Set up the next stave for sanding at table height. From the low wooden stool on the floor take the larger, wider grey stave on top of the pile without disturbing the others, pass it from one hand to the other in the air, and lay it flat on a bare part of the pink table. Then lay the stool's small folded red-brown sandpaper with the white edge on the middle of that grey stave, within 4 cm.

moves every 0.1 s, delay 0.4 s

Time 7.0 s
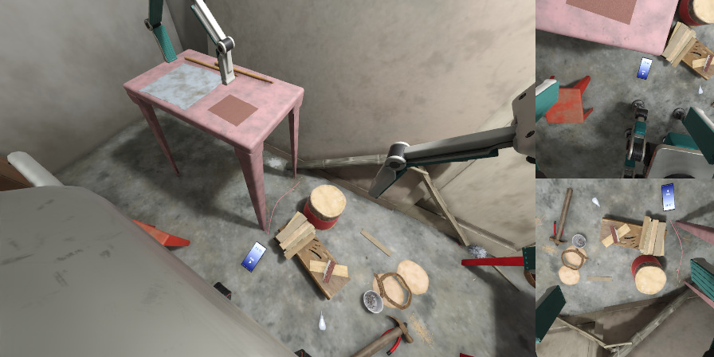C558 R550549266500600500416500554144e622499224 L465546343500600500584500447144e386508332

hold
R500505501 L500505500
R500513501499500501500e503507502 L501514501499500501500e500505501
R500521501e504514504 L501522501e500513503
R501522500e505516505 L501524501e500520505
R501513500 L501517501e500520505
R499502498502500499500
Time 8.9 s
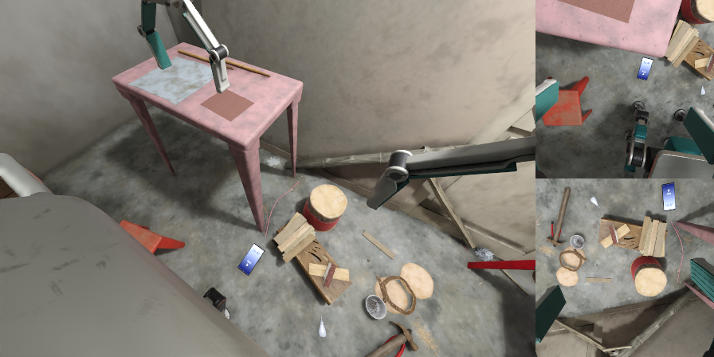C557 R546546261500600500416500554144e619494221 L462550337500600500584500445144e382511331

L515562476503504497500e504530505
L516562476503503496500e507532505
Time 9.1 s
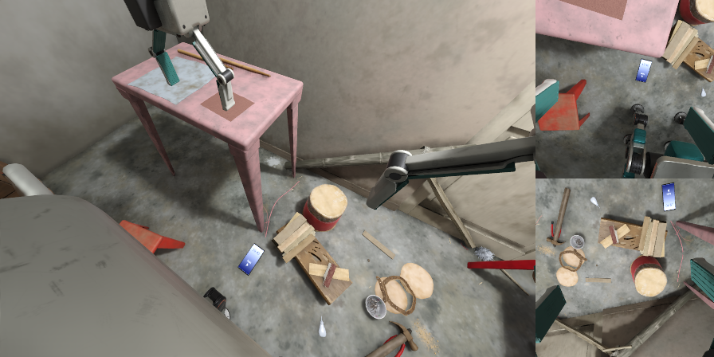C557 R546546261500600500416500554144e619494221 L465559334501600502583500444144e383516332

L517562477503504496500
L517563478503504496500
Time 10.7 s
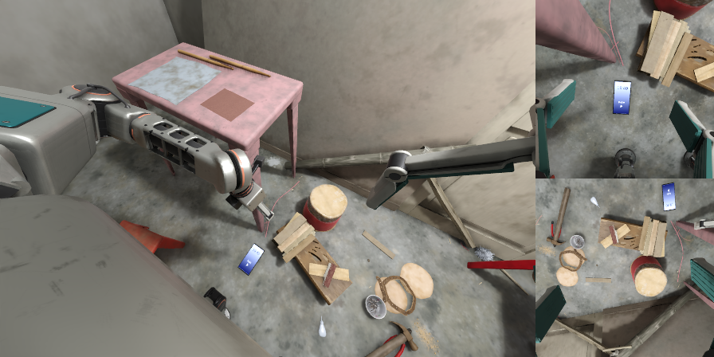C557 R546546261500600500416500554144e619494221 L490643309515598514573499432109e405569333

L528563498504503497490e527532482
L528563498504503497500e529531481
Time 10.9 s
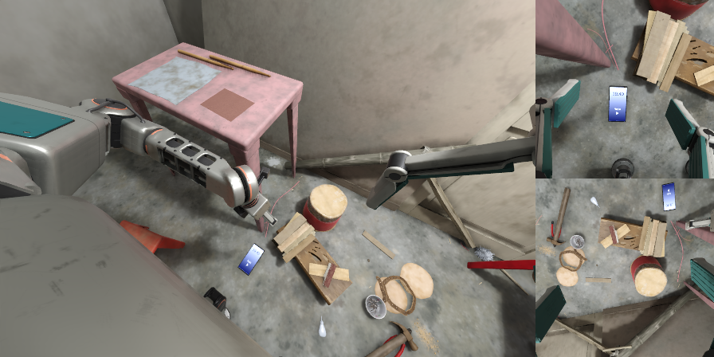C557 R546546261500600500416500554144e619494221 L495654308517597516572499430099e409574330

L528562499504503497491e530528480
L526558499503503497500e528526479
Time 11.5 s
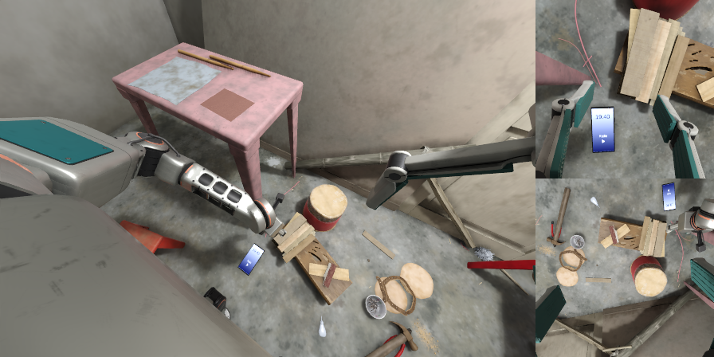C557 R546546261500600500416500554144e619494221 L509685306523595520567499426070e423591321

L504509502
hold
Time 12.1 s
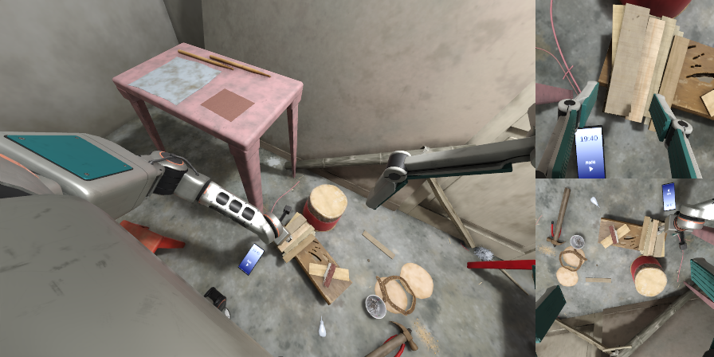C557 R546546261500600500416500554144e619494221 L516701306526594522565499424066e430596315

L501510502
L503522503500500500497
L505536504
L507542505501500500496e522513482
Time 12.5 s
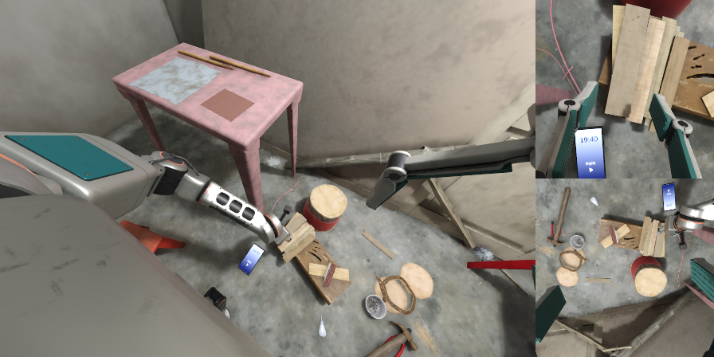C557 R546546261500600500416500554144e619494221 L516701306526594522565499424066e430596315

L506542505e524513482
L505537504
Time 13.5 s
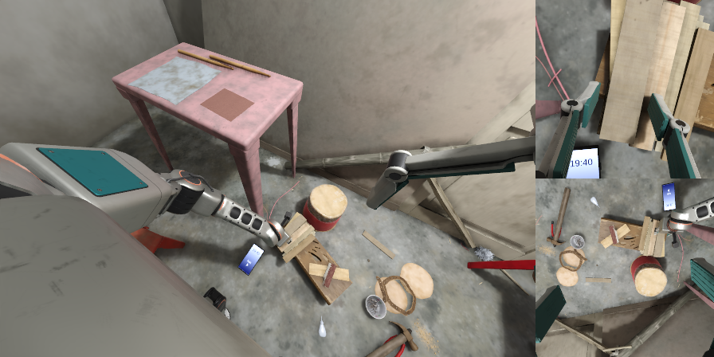C557 R546546261500600500416500554144e619494221 L519722308526594523565500424062e441603304

hold
L500500500
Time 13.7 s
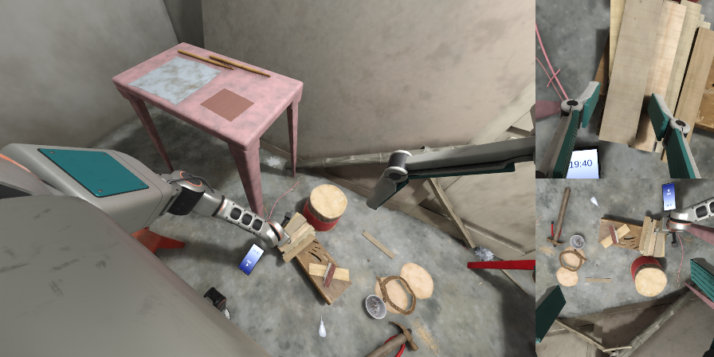C557 R546546261500600500416500554144e619494221 L519723308526594523565500424062e441603304

hold
hold
L500499500
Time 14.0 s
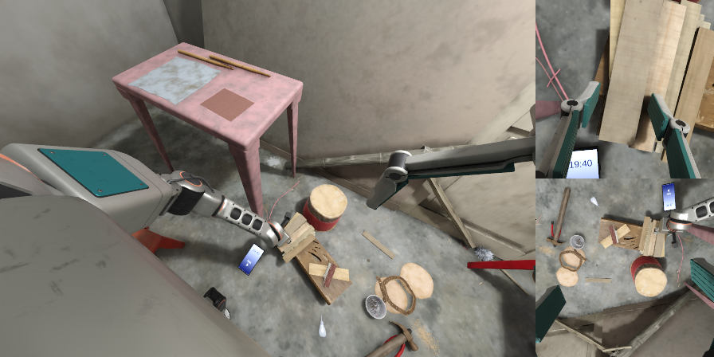C557 R546546261500600500416500554144e619494221 L519723308526594523565500424056e441603304

L500491500
L499480500
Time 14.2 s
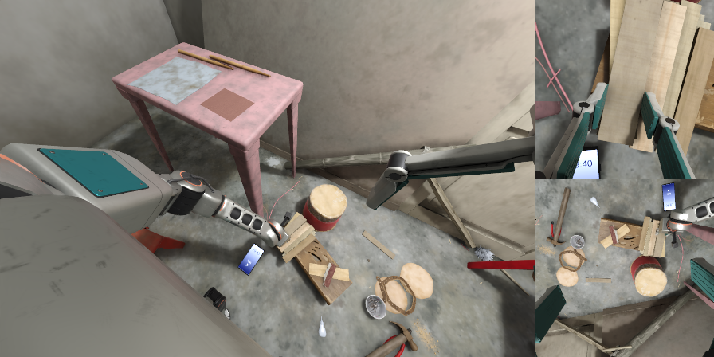C557 R546546261500600500416500554144e619494221 L519723308526594523565500424043e441603304

L499465499e484487520
L498455499
L498451498
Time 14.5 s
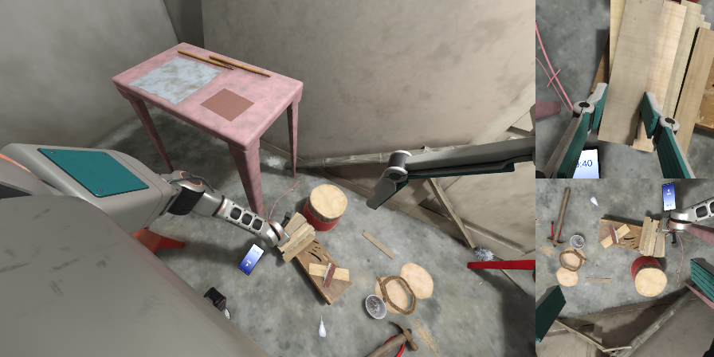C557 R546546261500600500416500554144e619494221 L519722308526594523565500424043e441603304

L498453498
L498460498e487487517
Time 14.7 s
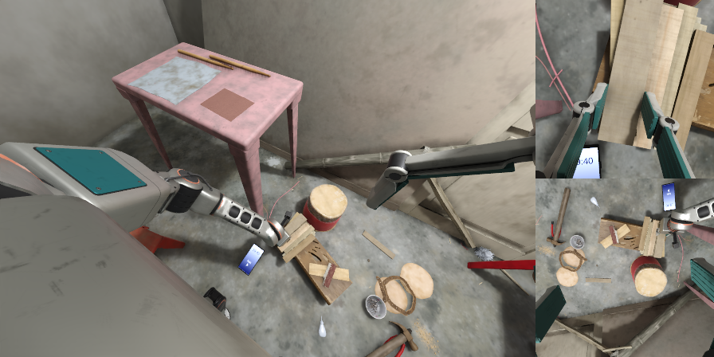C557 R546546261500600500416500554144e619494221 L518717308526594523565500424043e438602307

L499469499
L499481500
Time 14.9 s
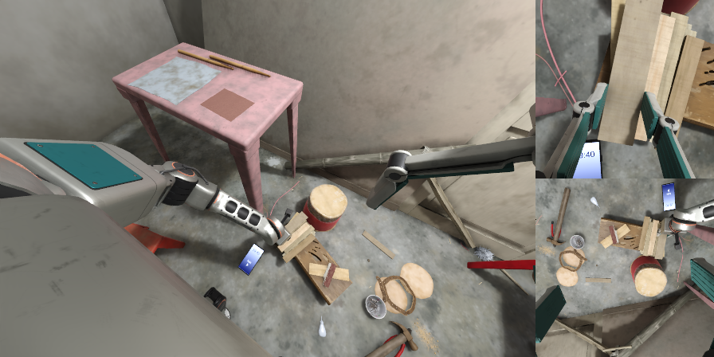C557 R546546261500600500416500554144e619494221 L518709308526594523565500424043e435599311

hold
hold
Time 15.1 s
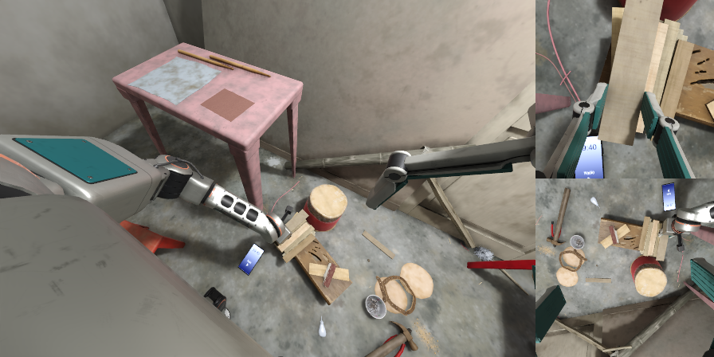C557 R546546261500600500416500554144e619494221 L518702308527594523565500424043e432597314

hold
hold
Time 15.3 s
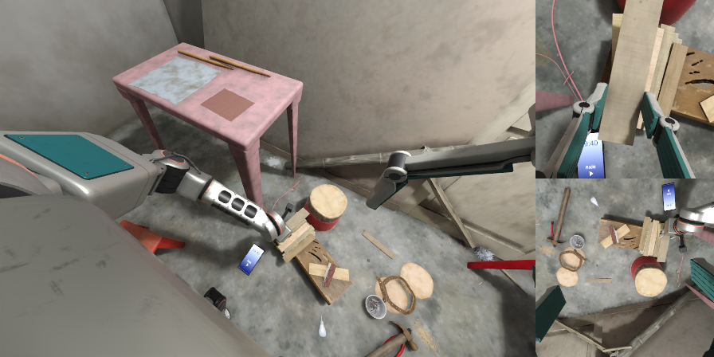C557 R546546261500600500416500554144e619494221 L518697307526594523565500424043e431595316

R502502505498503503496 L500487500500503500500
R503505510496506506489e508522504 L499472500500505500500
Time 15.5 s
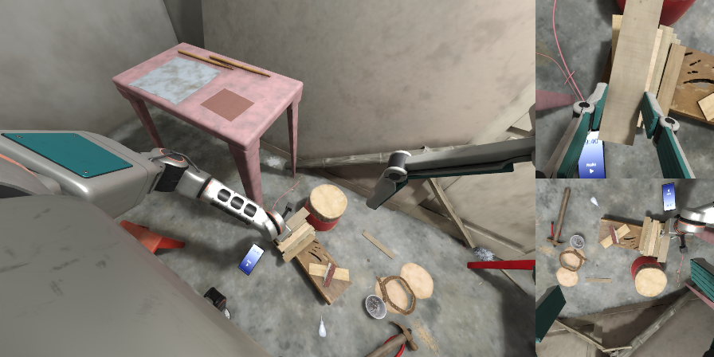C557 R546546261500600500416500554144e619494221 L518697307526594522565500424043e431595316

R506508517494510511500 L498453501500508500500
R507510521493512514483 L498442501500510500500e486472526
R508511524492514516500 L498435502500511501500e487467528
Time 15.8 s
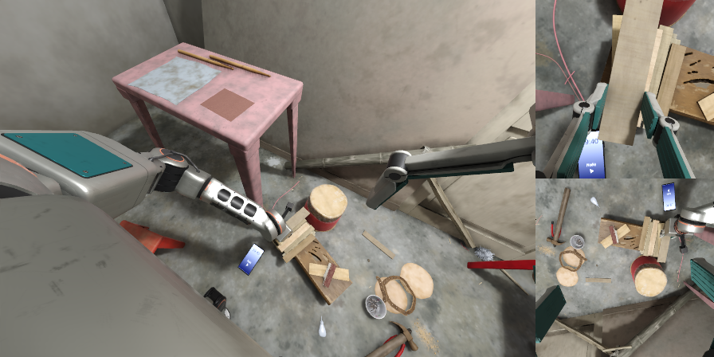C557 R546546261499600500416499554144e619494221 L518696307526594522565500424043e430594317

R507512525491515516493 L498431502500512501500e488464528
R508512526491515516500 L497431501500512501500e489463526
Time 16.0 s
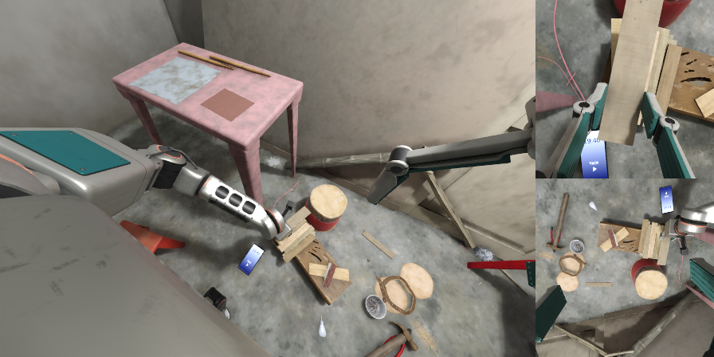C557 R547547264494600497419497558133e621499222 L517689307527594521561500421043e428592320

R508512526491515516493 L497430501500512500500e489462524
R508512525492515517500 L497430501500512500500e490460523
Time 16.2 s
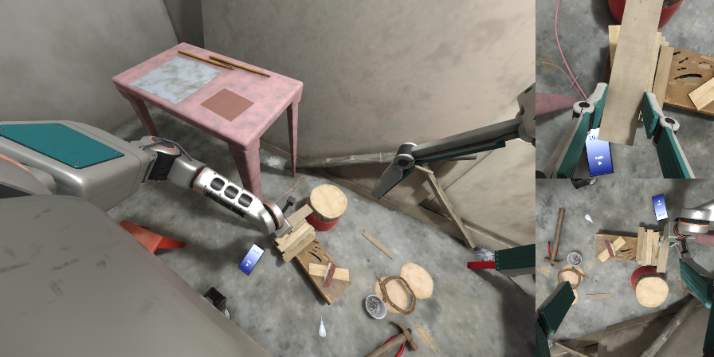C557 R548549267484599493424492565126e623505222 L517679308529594520556500417043e426586324

R508512525492515517493 L497430502500512500500e491459521
R508512525492515517500 L498430502499512501500e493458520
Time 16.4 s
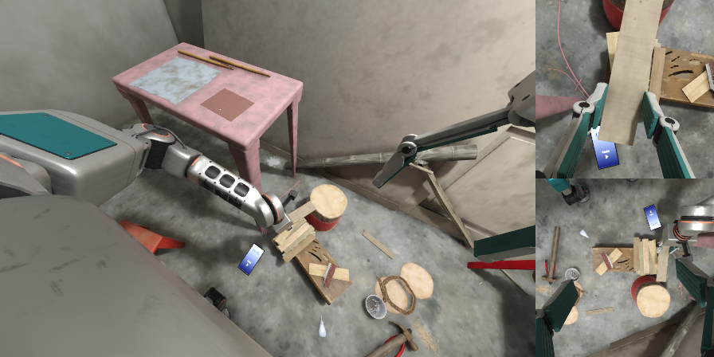C557 R549551272474596489431489572118e624510222 L516667308530594518551500414043e423580329

R508511526492515516493 L498430501499512501500e494457518
R508511526492515516500 L498430501499512501500e494456516
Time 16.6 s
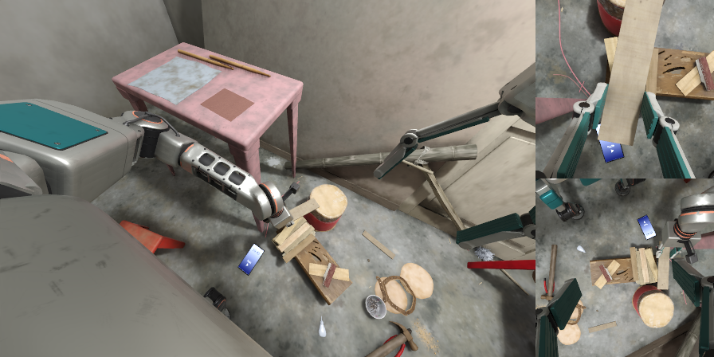C557 R551553276464592487439487578111e625516222 L516655308531594516544500410043e422574333

R507511526492515516493 L497430501500512500500e495455514
R507511526492515516500 L497430501500512500500
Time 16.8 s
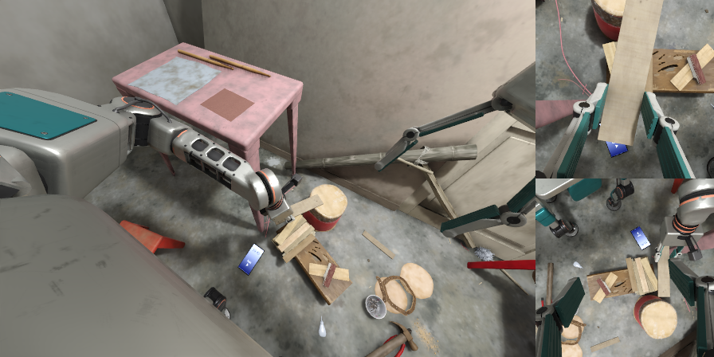C557 R552555280454588486447485584104e626521221 L515644308532594514538500408043e420567336

R508512526491515517493 L497431502500512500500
R508510526491515517500 L498430502500512500500
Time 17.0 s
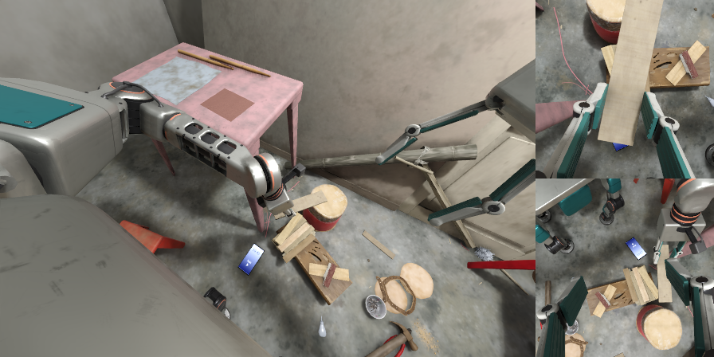C557 R553557285445582487456485589097e627526221 L515632309533594511532500405043e419560339

R508511526491515517494 L498430502500512501500
R508511526492515516500 L498430501500512501500
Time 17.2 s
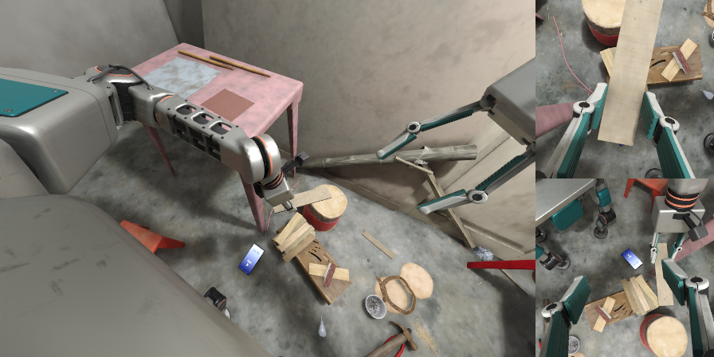C557 R555559289436576488465486593090e627531222 L514621309534594509525500403043e418553341

R508511526492515516494 L498431501499512501500
R508510525492515515500 L497434501499511500500
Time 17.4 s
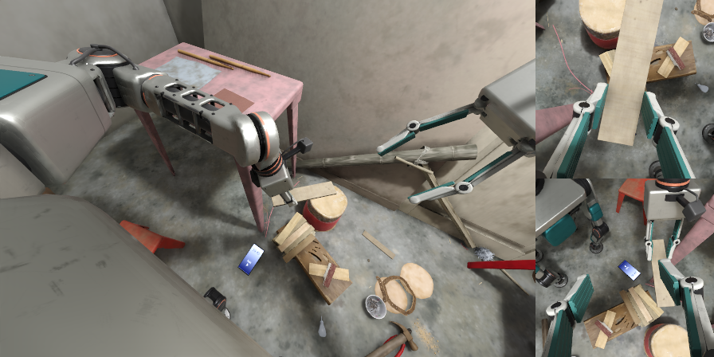C557 R556560293428569490475488596083e626536221 L514609309534594507518500402043e416545343

R507509523493513514497 L498440501499510500500
R506508519494511511500 L498451501500508500500
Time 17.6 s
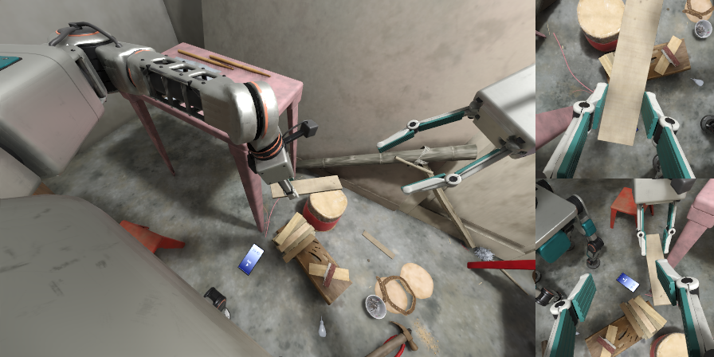C557 R557562298421561493484491598077e626541222 L513597309534594505511501401043e416538344

R504506514496508509500 L499463501500506500500
R503503508 L499478500
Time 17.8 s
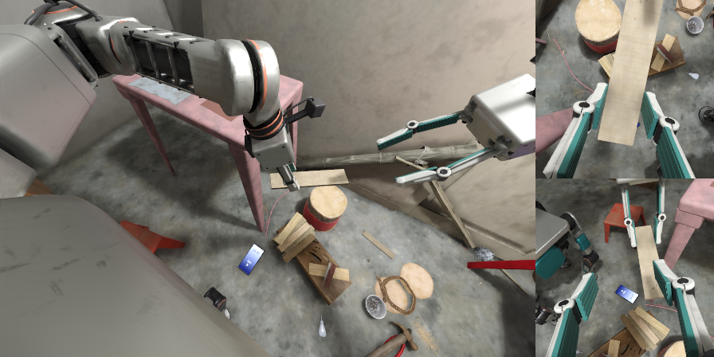C557 R559564302415553497493494600071e625545222 L513586309534594502505500400043e414530344

L500489500
R501500502500501501500
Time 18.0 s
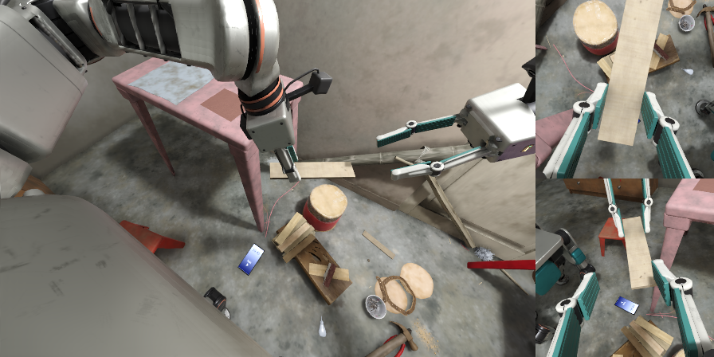C557 R560565306412547501500498600068e624548222 L513577310534594500499500400043e414525344

hold
hold
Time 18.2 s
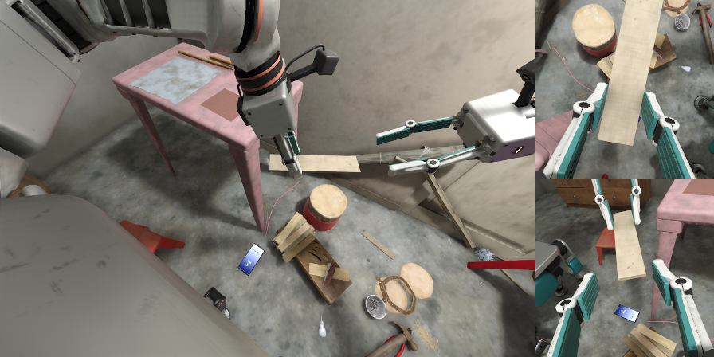C557 R560566307410543503504500600068e623550222 L512572310534594499497500400043e413522344

hold
R491503500500500500497
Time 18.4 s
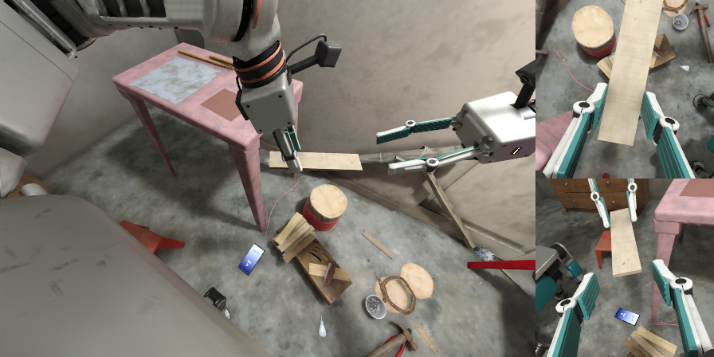C557 R561566308410543504504500600068e623551222 L512571310534594499496500400043e413522343

R481507500500500500495
R471512500
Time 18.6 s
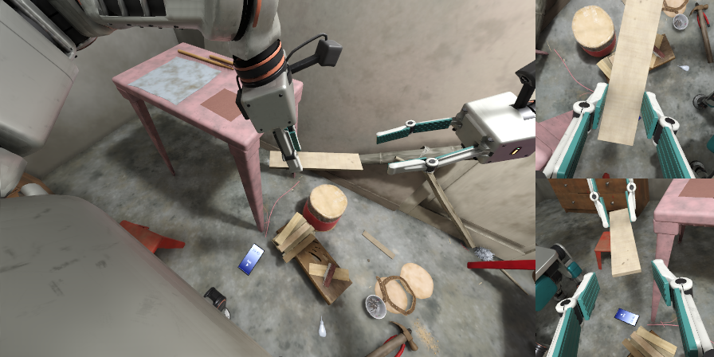C557 R561566308409542504505500600068e623551222 L512571310534594499497500400043e413522344

R468513501
R471513501
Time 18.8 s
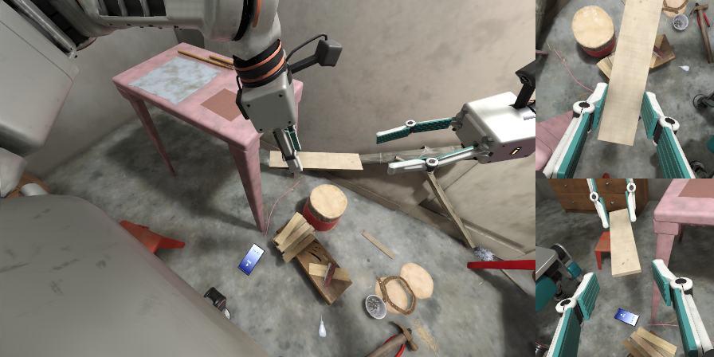C557 R560566308409542504505500600068e623551222 L512571310534594499497500400043e413522343

R477512501
R487508500
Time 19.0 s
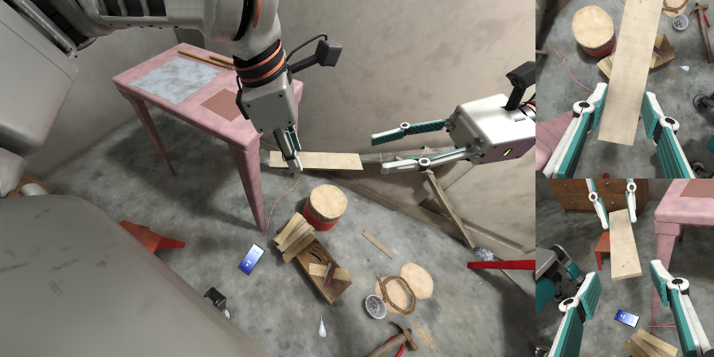C557 R556568308409542504505500600063e623553222 L512571310534594499497500400043e413522344

hold
hold
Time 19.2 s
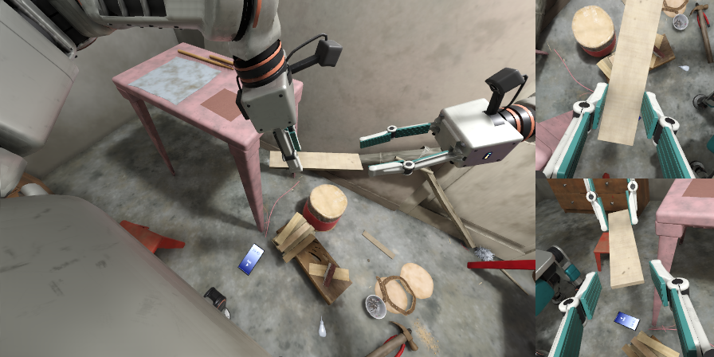C557 R551570308409542504504500600063e621555223 L512571310534594499497500400043e413522343

hold
R500500500500500500470
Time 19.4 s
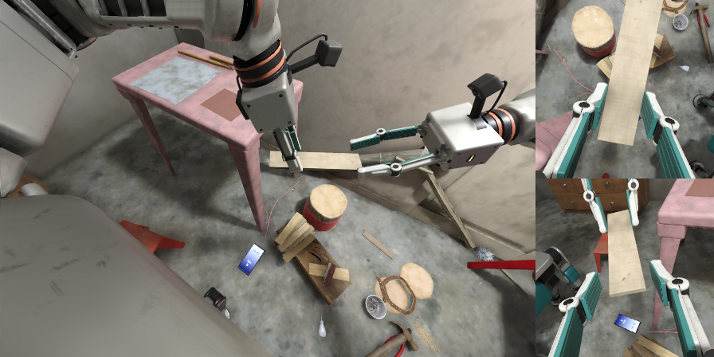C557 R548572308409542504504500600063e620557223 L512571310534594499497500400043e413522343

hold
hold
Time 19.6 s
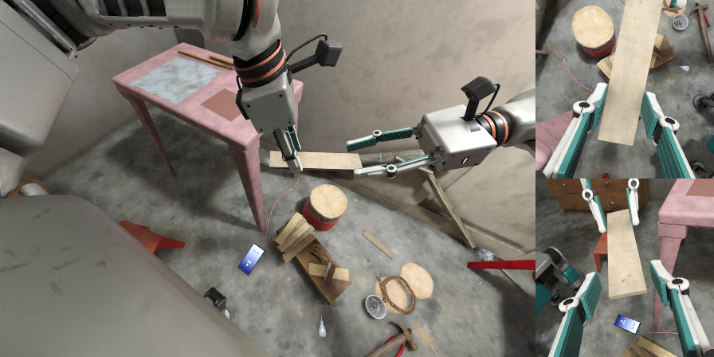C557 R547572308409542504504500600063e620557223 L512571310534594499497500400043e413522343

hold
hold
hold
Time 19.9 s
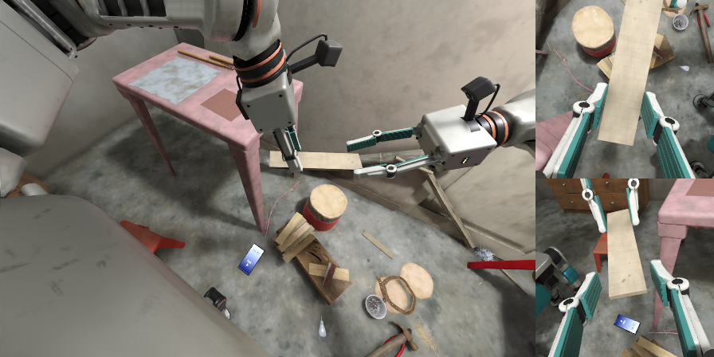C557 R547572308409542504505500600054e620557223 L512571310534594499497500400043e413522343

hold
hold
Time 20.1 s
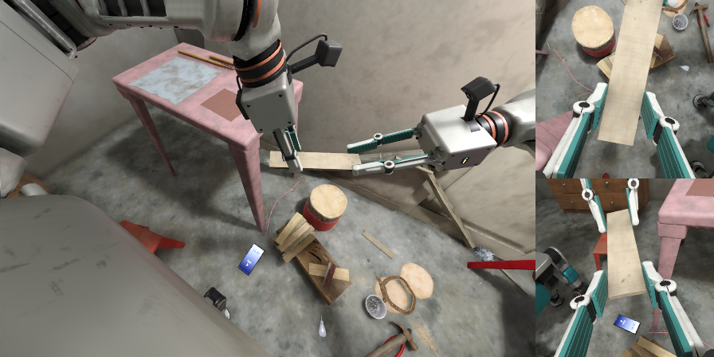C557 R547572308409542504505500600043e620557223 L512571310534594499496500400043e413522343

L500500501500500500519
hold
hold
L500500500
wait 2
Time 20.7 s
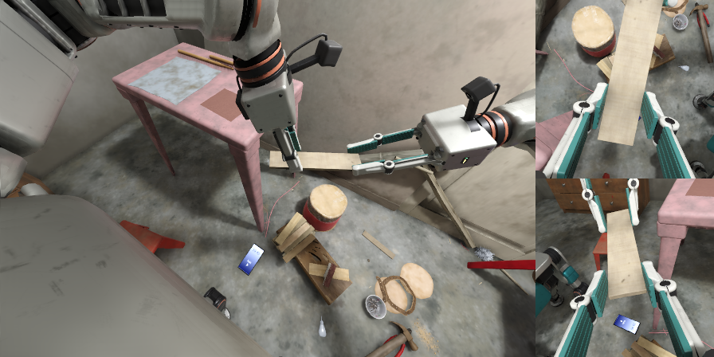C557 R547572308409542504505500600043e620557223 L512571310534594499496500400043e413522343

L499494500
L496484500
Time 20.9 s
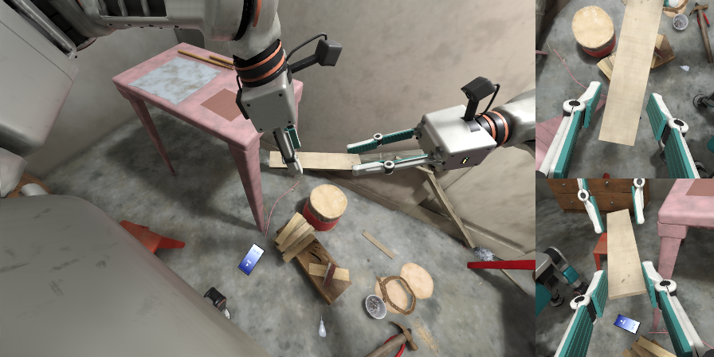C557 R547572308409542504504500600043e620557223 L512571310534594499496500400062e413522343

L490472496
L482464488
R496501506500503500500 L476465479
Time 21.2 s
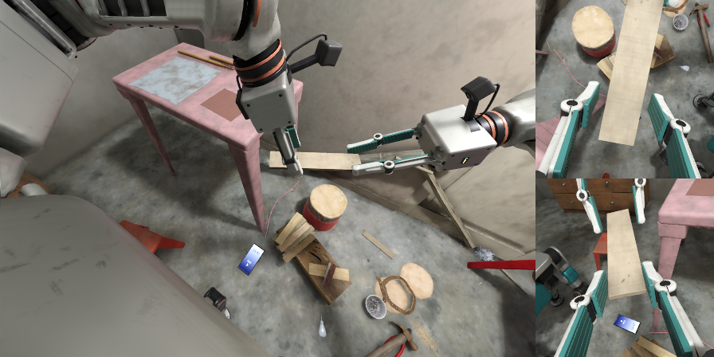C557 R547572308409542504504500600043e620557223 L512571310534594499496500400062e413522343

R490502515500506500500 L473471472
R481503529500511500500 L474480471
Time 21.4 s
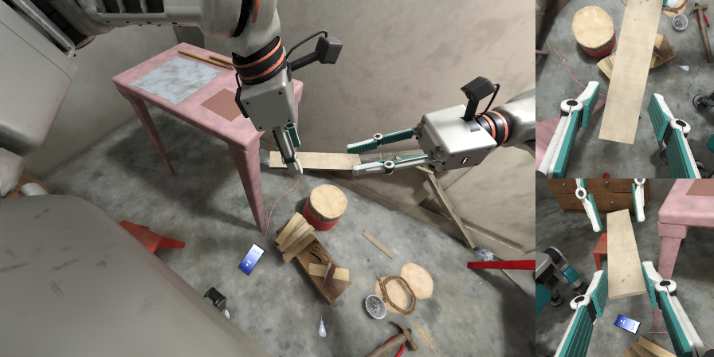C557 R547572308409542504504500600043e620557223 L512568310534594499496500400062e412519343

R472503541500515500500 L479486475e492492497
R467504550500518500500 L485491483e498500499
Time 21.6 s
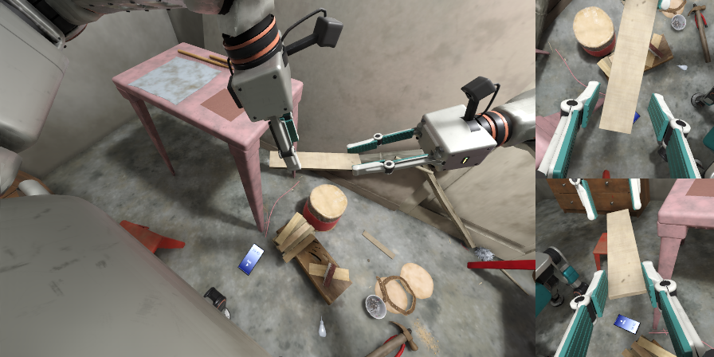C557 R547572308409542504505500600043e620557223 L509562308535594499497500400062e409515342

R464504554501520500500 L492495491e501502500
R464505556501521500500
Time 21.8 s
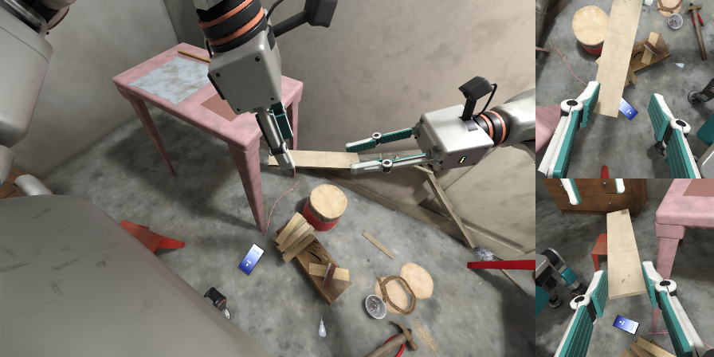C557 R546573311410542507508500600043e619558225 L504558303535594499497500400062e407511341

R464504556501522500500
R464504557501522500500 L500500500
